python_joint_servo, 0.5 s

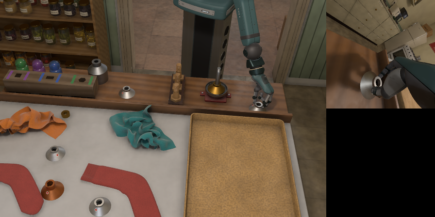R joints -55 59 86 -4 -23, 440 546 34, 24 -7 -97, 28 96 0, 17, tips 15 25 125, 15 68 125, 7 44 68. Torso joints 701. Base. Camera 1675 824 1163, -60 -38 -70, -54 84 0
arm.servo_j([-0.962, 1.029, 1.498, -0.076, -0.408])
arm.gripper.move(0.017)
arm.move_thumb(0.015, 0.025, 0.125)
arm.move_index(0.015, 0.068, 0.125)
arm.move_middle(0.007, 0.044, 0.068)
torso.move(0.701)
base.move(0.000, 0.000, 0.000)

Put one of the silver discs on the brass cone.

arm.servo_j([-0.927, 1.031, 1.494, -0.043, 0.178])
arm.gripper.move(0.002)
arm.move_thumb(0.016, 0.030, 0.124)
arm.move_index(0.016, 0.063, 0.125)
arm.move_middle(0.007, 0.044, 0.067)
